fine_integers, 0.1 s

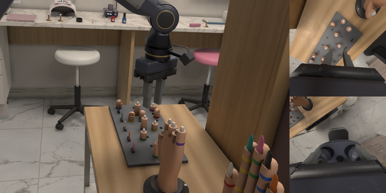R 287 -2 443, 0 0 -100, 0 -100 0, 110. L 466 445 130, -1 0 -100, -58 -82 0, 31. Camera 552 -333 493, -12 90 -41, 98 18 9
28699,-162,44330,31408,-3,-36,11000,46646,44468,13020,29927,-9508,-80,3121

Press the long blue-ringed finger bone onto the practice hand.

28692,-174,44326,31410,-3,-21,11000,45069,48369,10510,30370,-7925,-89,3121
